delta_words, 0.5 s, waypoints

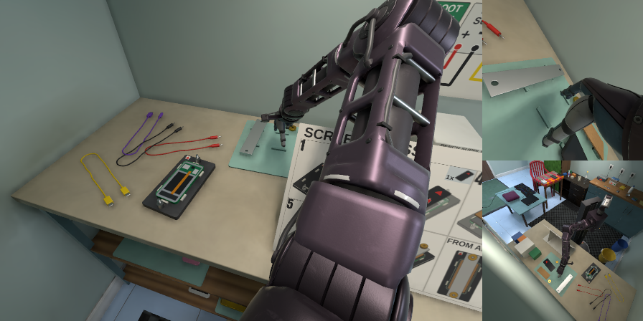R 130 443 579, 8 100 -1, -8 2 100, 78, tips 12 -7 104, 20 82 106, 5 85 106, -8 34 56, -18 33 50. Base. Head -53 44. Camera 1364, 0 70 72, 100 0 0

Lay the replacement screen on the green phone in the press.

R right 148 down 21 near 29 tipaway 2 cw 27 tipleft 4 open 1t500500500i500503499m500500500r500500500l500500500 B500500500
